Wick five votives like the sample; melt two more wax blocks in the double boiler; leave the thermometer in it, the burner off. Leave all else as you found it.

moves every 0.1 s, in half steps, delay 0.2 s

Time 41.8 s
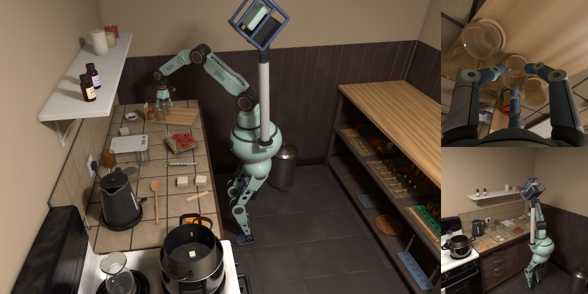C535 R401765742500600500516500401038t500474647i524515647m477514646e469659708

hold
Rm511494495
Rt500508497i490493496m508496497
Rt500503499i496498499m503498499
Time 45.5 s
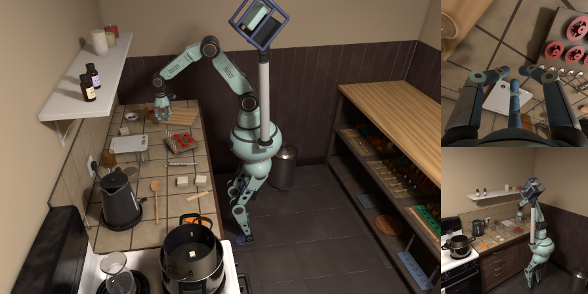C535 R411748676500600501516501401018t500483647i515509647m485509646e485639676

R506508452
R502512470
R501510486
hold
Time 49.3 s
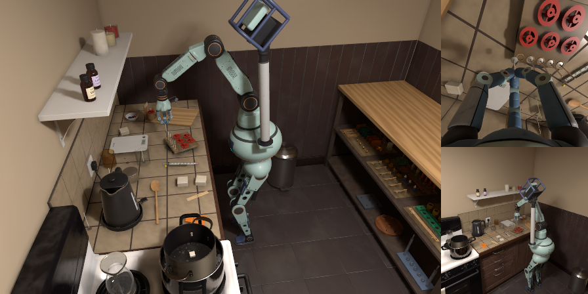C535 R414743668500600500516500401000t500492647i507504647m493504647e489636676

R474496603
R474500603
R474502603
R472500603
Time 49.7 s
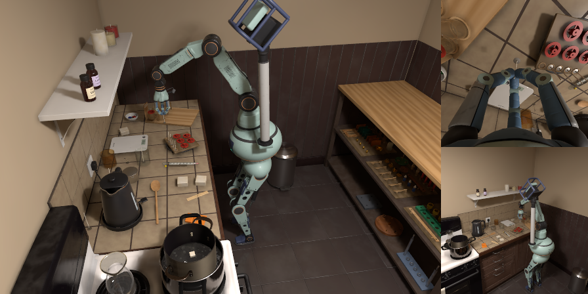C535 R408740691500600499516499401000t500492647i507505646m492504646e484639684

R472500604
R474500603
R474500603
R472500603
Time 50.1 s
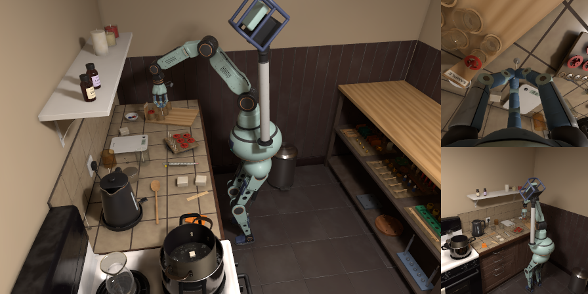C535 R402741714500600499516499401000t500492647i507505646m492504646e478645694

R474502603
R474502603
R472500603
R473500601
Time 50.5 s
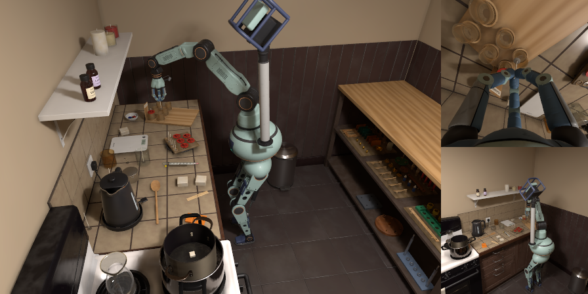C535 R396741736500600499516499401000t500492647i507505646m492504646e472654705

R477502589
R483504572
R487508550
R491512531
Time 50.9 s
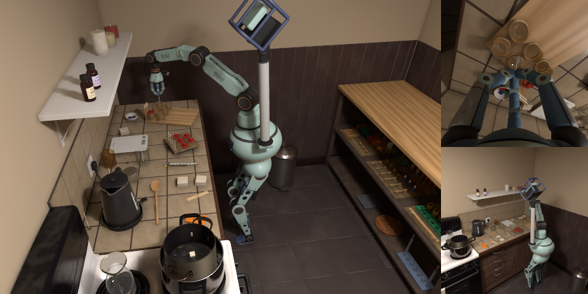C535 R391741757500600499516499401000t500492647i507505646m492504646e465669716

R495508515
R499502504502500500500
R500500500
hold
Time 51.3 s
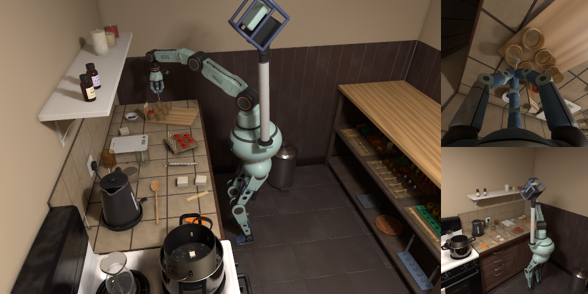C535 R389743763500600500516500401000t500492647i507505646m492504646e464673719

hold
R495502505
R490504510
R492512509
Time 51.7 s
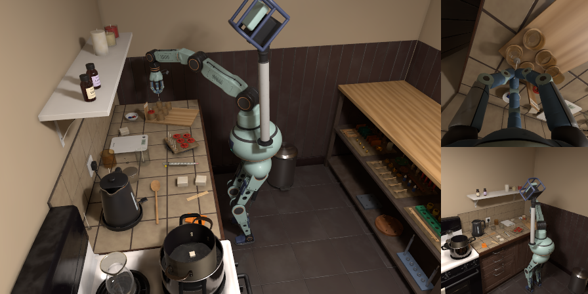C535 R389742763500600500516500401000t500492647i507505646m492504646e464674719

R497522504
R500530500
R500536498
R500540500
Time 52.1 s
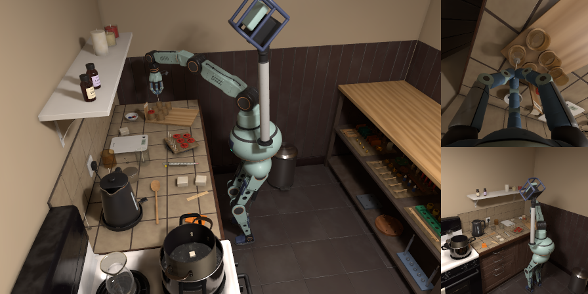C535 R388746765500600500516500401000t500492647i507505646m492504646e462677720

R500538500
R500534500
R500526500
R500518500
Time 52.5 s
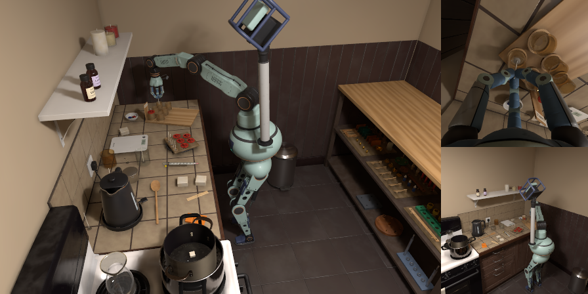C535 R388754765500600500516500401000t500492647i507505646m492504646e462679721

R498510500
hold
hold
hold
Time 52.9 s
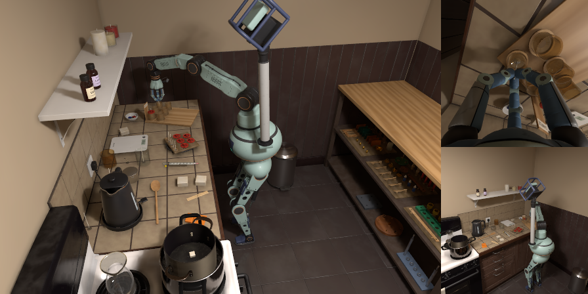C535 R388758764500600500516500401000t500492647i506505646m492504646e461680721

Rt500499500i500500501m500500501
Rt500499500i500500501m501500500
Rt500498500i502501500m498501500
Rt500496500i504502499m496502499
Rt500491500i508505500m492505500
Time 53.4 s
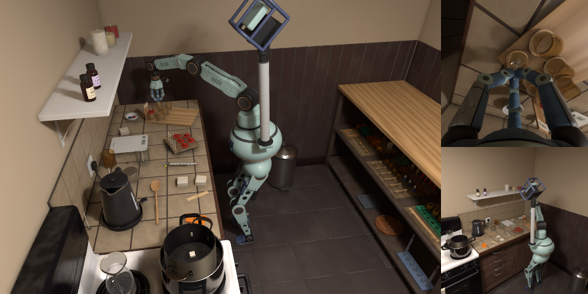C535 R388758764500600500516500401001t500491647i507505647m492504647e461680721

R500496500i507503500m494504500
R500480500
R503462496
R506452479i501500501
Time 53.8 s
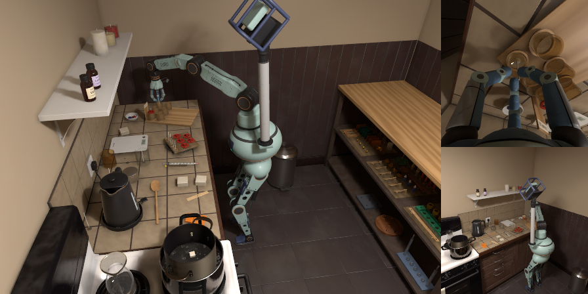C535 R388757764500600500516500401017t500483647i514508646m486508646e462679721

R513452456
R521466431
R525482411
R526494403
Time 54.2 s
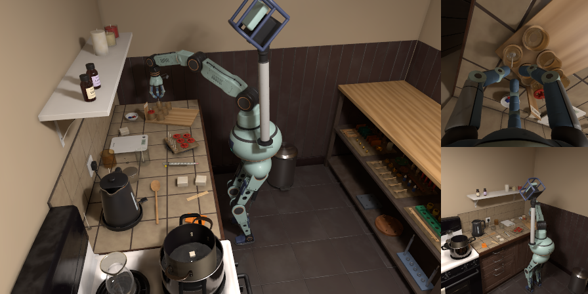C535 R390747758500600500516500401019t500482647i515509647m485508646e466667714

R527498401
R526500403
R526500403
R526500403
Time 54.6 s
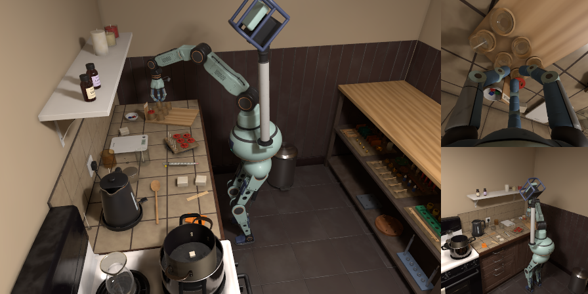C535 R396746736500600501516501401019t500482647i515509647m485508646e472653702

R526500403
R528500404498500500500
R528498404
R526498403
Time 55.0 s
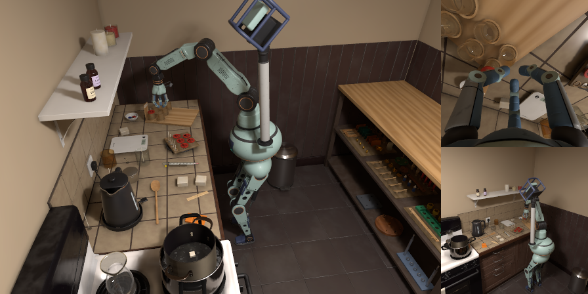C535 R402746715500600501516501401019t500482647i515509647m485508646e478644692

R526500403
R527502401
R527500401
R528500404
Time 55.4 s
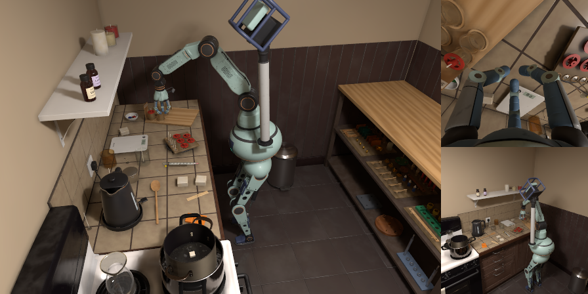C535 R408746693500600501516501401019t500482647i515509647m485508646e484639683

R528500404
R526500403
R526500405
R524500417
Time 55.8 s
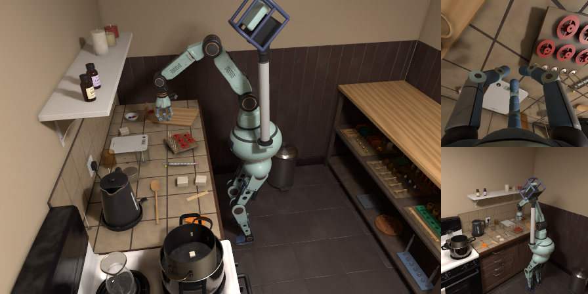C535 R414746672500600501516501401019t500482647i515509647m485508646e488636675

R520502433
R514508452
R509512469
R503510486
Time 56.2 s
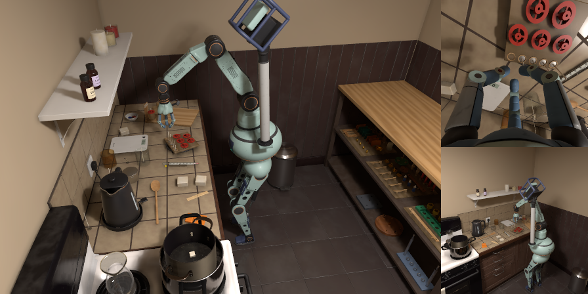C535 R419746655500600501516501401019t500482647i515509647m485508646e490636669

R501504496498500500500
hold
hold
R500516502
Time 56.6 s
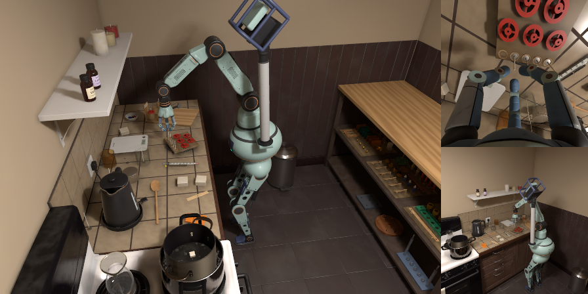C535 R420748652500600500516500401019t500482647i515509647m485508646e490636669

R502530502
R502530500
R500522500
R500512500
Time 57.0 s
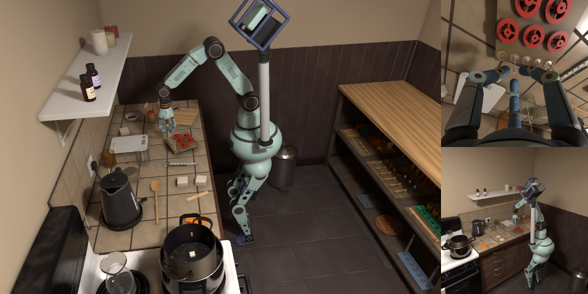C535 R420752652500600500516500401019t500482647i515509647m485508646e488637668

R500504500
hold
hold
Rt500503500i497499500m503499500
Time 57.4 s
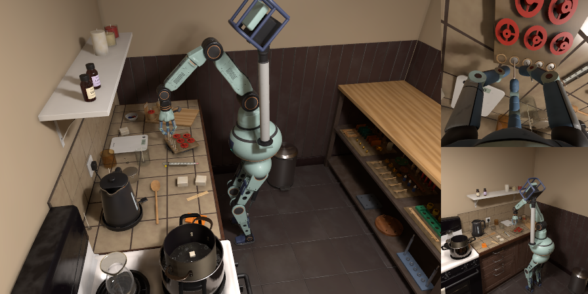C535 R420754652500600500516500401019t500482647i515509647m485508646e487638668

hold
Rt500503500i497499500
Rt500503500i498498500m503498500
Rt500503500i498498500
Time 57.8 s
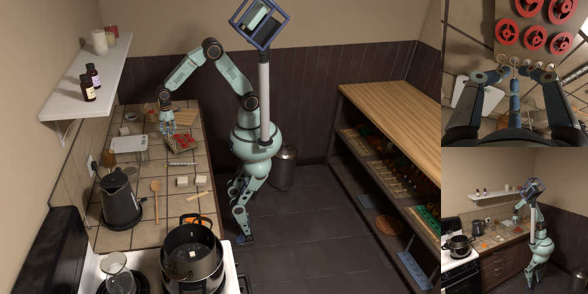C535 R420754652500600500516500401014t500485647i513508647m487508646e487638668

Rt500503500i498498500m503498500
Rt500504500i497499500
Rt500504500i497499500m503499500
Ri497498500m503499500
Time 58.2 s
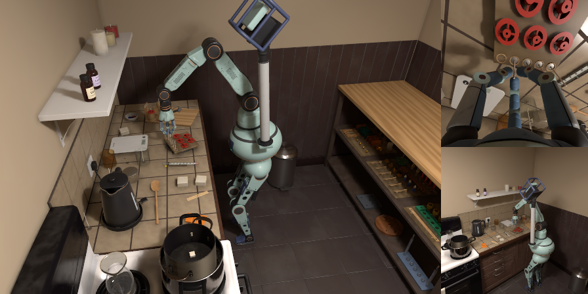C535 R420754652500600500516500401008t500488647i511506647m490506646e487638668

Rm503498500
Rm501499500
Rt500501499m501499500
R500498500m501498500
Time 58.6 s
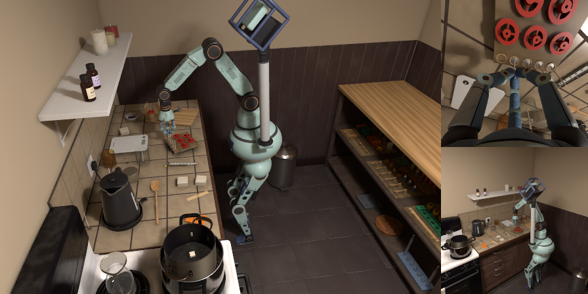C535 R420754652500600500516500401002t500491647i508504647m492505647e487638668

R500488500t500502498i499500499m502498499
R500474502m503498499
R499458514m503498499
R495450532i498499499
